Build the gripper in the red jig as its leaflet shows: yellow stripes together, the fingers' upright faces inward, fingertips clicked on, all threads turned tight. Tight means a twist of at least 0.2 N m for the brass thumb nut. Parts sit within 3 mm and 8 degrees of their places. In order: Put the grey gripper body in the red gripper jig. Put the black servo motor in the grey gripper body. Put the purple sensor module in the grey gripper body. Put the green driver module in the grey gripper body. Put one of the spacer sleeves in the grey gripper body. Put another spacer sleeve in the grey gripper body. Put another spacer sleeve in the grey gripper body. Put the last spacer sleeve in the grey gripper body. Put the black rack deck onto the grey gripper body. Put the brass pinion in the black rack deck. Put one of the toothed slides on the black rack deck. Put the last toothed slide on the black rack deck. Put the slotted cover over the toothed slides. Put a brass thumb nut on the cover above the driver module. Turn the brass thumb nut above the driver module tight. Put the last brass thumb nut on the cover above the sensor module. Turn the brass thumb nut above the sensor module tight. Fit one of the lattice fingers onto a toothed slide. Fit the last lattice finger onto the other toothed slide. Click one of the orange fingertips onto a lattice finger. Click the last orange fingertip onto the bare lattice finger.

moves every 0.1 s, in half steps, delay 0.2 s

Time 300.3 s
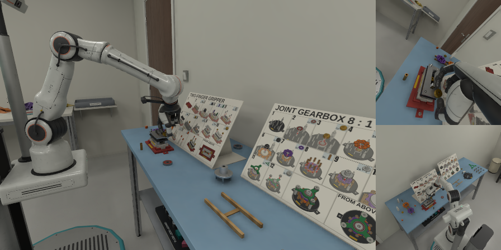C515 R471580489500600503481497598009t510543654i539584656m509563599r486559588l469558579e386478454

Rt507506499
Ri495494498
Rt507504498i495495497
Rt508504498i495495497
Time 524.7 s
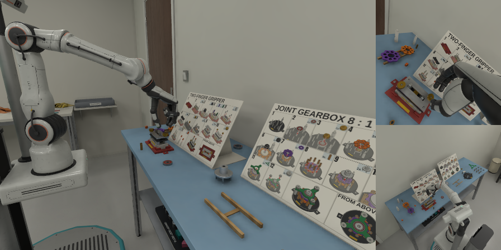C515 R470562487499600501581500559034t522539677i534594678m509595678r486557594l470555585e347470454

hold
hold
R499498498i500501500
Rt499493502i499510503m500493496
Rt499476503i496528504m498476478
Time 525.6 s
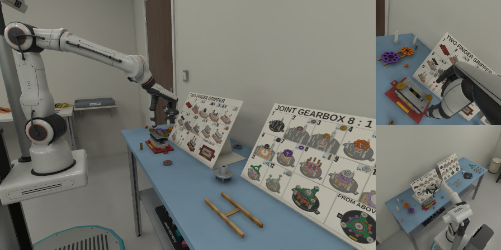C515 R470562487499600501581501559068t521507680i528631681m507564640r486557594l470555585e347470454

Rm500501493
Rm500502494
Rm500501496
hold
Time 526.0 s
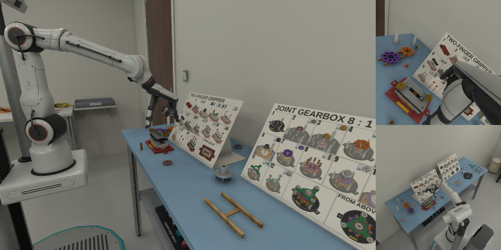C515 R470562487499600501581501559098t522485675i522647677m509561608r486557594l470555585e347470454

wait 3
R497492518501504502500t500507502i500498501
R492484538501510504500t500514502i500493502
R489474563502516506500t500517501i500489501
R487466585502520506500t500512500i500488500
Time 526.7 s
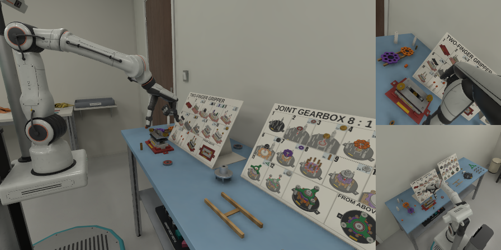C515 R470561489498600501582501558097t522486675i521647677m509562605r486557594l470555585e347470454

R483462602502522506500t500510500i500490500
R482460613501524504500t500512500i500489500
R488466618501528502500t500514500i500487500
R494474618501530502500t500511500i500489500
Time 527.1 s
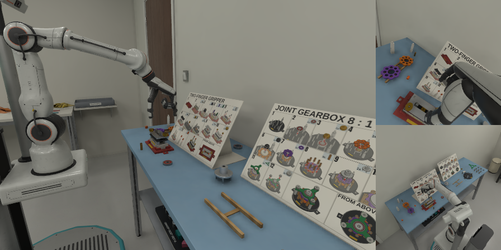C515 R467555506494600502589504546071t522504677i522632678m509562605r486557594l470555585e346470453

R507484610502532501500t500509496i500489499
R518494607504534499500t500509491i500488491
R530504606504538499500t500509484i500488485
R540510603506542498500t500506487i502488481
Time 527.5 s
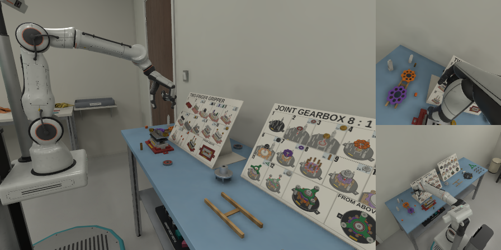C515 R465549532493600503597506525049t522519676i522617678m509562605r486557594l470555585e354471458

R548516603507544496500t500503491i502490487
R551520598507544496500t502507493i502490494
R551524591507544494500t501506495i500498499
R552526587507544494500t501509497i500497500
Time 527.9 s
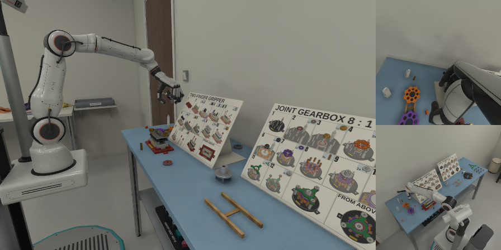C515 R473551555496600508600505494030t522529660i523599658m509562605r486557594l470555585e369475474

R548528580507540494500t499500502i500497499m500500499r500500499l500500499
R545528570507536494500t500496500i500498500m500501500r499500500l501500500
R543530563507532494500t501500499i500499500m500500501
R539532556505528495500t501505497i500497499m500500501
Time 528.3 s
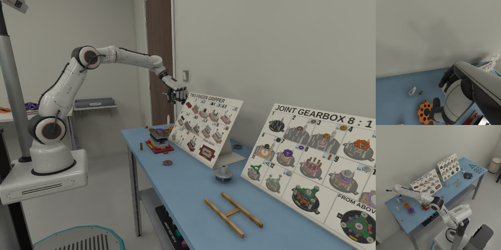C515 R485557575502599512593502462019t523537656i524595656m509561605r486557594l470555585e384488495

R531534543503522495500t500503499i500499500
R518532526503514497500t500503499i500498499
R509524510t501506498i501495498m500500497r500501497l500501497
R504512501502502499500t500499500i500501500m500501500r500501500l499500500
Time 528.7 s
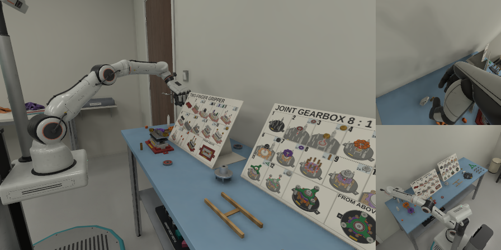C515 R493564588509599513582500443017t524538654i524593656m509561605r486557594l470555585e393508512

Rt500500501m500500501r500500501l500500501
hold
hold
hold
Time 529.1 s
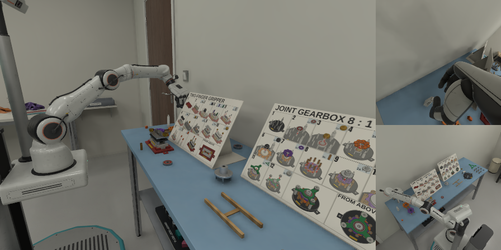C515 R494568590510598514580500440016t524539654i525593656m509562605r486557593l469556584e395512514

hold
R499498496
R500496494
hold
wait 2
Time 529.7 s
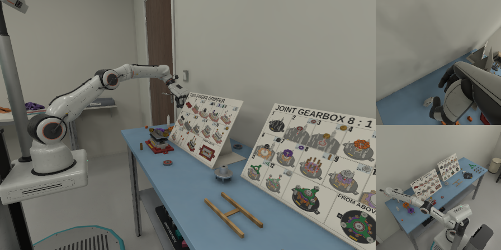C515 R494567589510598514580500440016t524540655i524594656m509561606r486557594l470556585e395511514

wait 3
R494516502
R491538505499498498500
R493558504
R496562501
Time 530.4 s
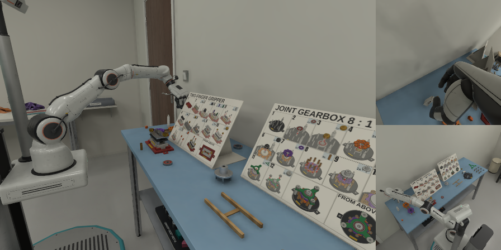C515 R493572590510599514581500441016t524540655i524594656m509561606r486557594l470556585e394511514

R499552498
R499534498
R499514498
hold
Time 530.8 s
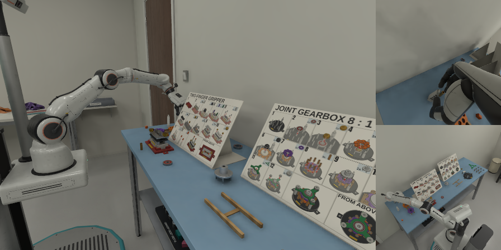C515 R493583591511598514581500441016t524540655i524594656m509561606r486557594l470556585e394511514

hold
R499498496t500503500i500498500
Rt501509500i501492500
Rt500512500i501489500
Ri501490500
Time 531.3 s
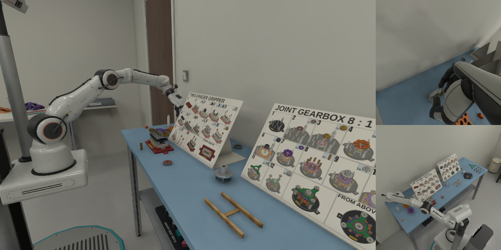C515 R493584591511598514581500441016t524540655i524593656m509561606r486557594l470556585e394511514

Rt500497499i500500499r500500499l501500499
Rt501500498i501497498m500501497r500501497l501500497
Rt501505496i501493496m500499495r500500496l501500496
Rt501510496i502489496m500500495r500500496
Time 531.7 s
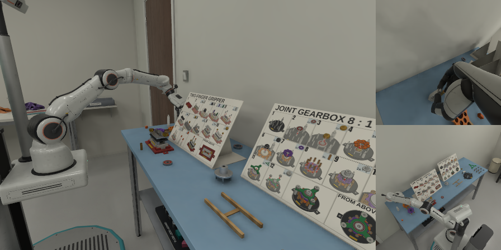C515 R493584591511598514581500441002t524549655i525585657m509561605r486557594l470556585e394511514

Rm500500495r500500496l501501496
Rt501510497i502491496m500500495r500500496
Ri501491496m500500496r500501496l501501497
Rt501510497m500500496r500501496l500501497
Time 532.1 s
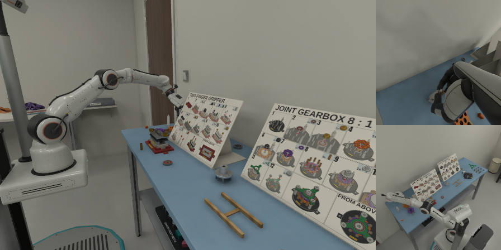C515 R493584591511598514581500441000t525550653i526582655m509562599r486557589l470556580e394511514

Rt501510496i501490496m500500496r500501496l500501497
R499494498m500500496r500501496l500501497
R499482498m500501496r500501496l500501497
R499468496
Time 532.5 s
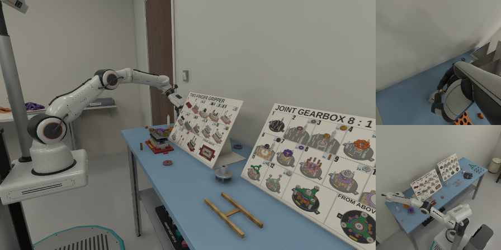C515 R493584591511598514581500441000t524550653i526582656m509562594r486558584l470558576e394511514

R495456491500496500500i502490495m500502498r499502498l500501498
R493450481500492500500
R485442463501486502500
R477440442499478502500r500502499
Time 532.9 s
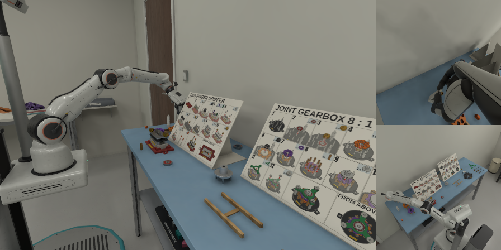C515 R493577590511598514582499443001t524550653i526582656m509563589r486559580l469559573e393507512

R471438429499472502500
R467440422499468502500
R467442414499466502500
R462442405497462503500
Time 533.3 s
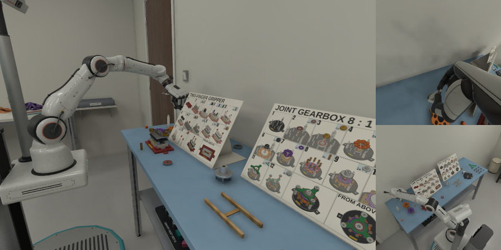C515 R489566580507599515590500456001t524550653i526582656m509564589r486561579l469559572e387493500

R461440399497460503500
R460444395497460505500
R459452393496460507500
R458466389498462507500
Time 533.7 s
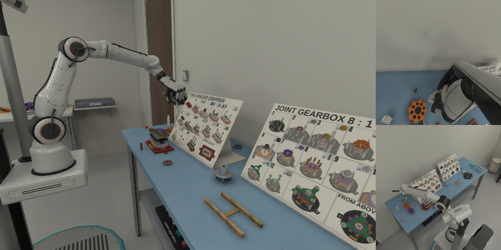C515 R480553557501599514599501487001t524550653i526582656m509564589r486561579l469559572e370475473

R454482384499464504500
R449498381501466502500
R449510386504470499500
R450520390506472498500
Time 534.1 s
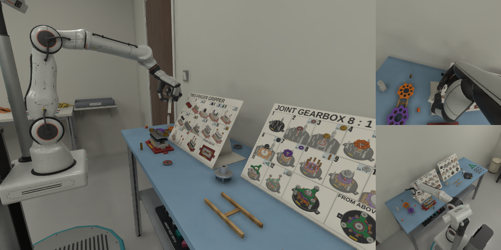C515 R472547536495599512599504512001t524550653i526582656m509564589r486561579l469559572e358471460

R455526401506476498500
R462536417504480499500
R473540441502486499500
R487540468501492502500
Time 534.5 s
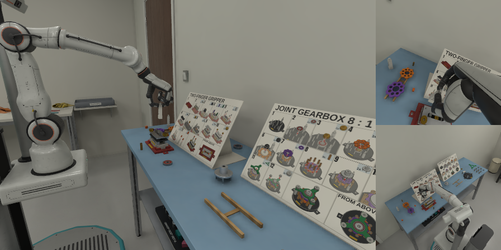C515 R460552510495599516594500534001t524550653i526582656m509564589r486561579l469559572e337471450

R494534487
R499520496
R498506499
hold
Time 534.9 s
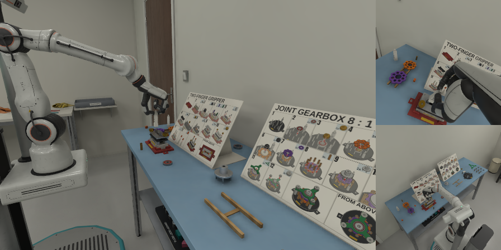C515 R457560504493598517592500539001t524550653i526582656m509564589r486561579l469559572e336471451

R500500500
hold
hold
hold
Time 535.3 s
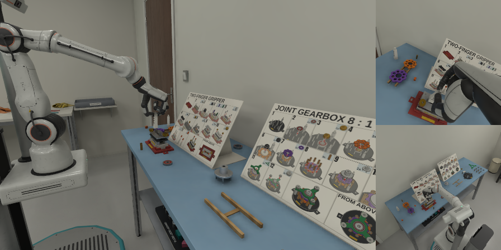C515 R457560504493598516592500539001t524550653i526582656m509564589r486561579l469559572e336471451

hold
hold
R500500500
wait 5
R498498501
R498498501501500498500
R498500501501502498500
R498502501503504497500t502510497i502489494
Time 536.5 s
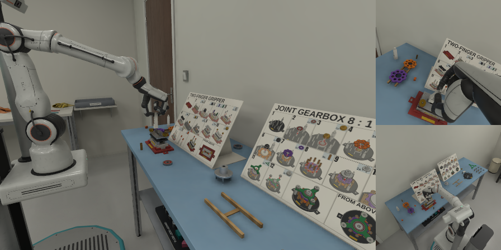C515 R457560505493598516592500539001t524550653i526582656m509564589r486561579l469559572e336471451

R499504502
R499506502501502496500
R498506501
R498504501
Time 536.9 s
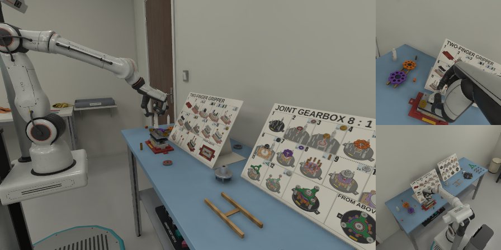C515 R457560505495598518593498537001t525550654i526582656m509564589r486561579l469559572e335472451

R500502500502500499500
R500504500
R499504498
R499504498
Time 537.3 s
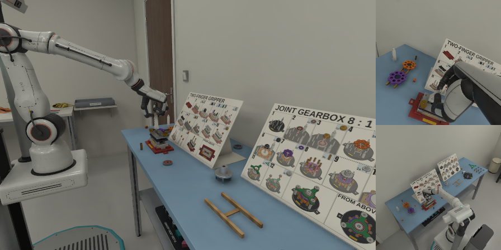C515 R457562506497598519593496537001t525550654i526582656m509564589r486561579l469559572e334472450

R499506498
R499508498
R499510498
R498512501
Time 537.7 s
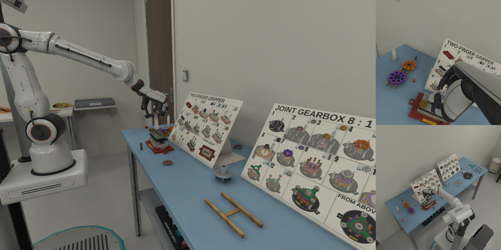C515 R457562505497598519593496537001t525550654i526582655m509564589r486561579l469559572e334472450

R500498500
R500490500
hold
hold
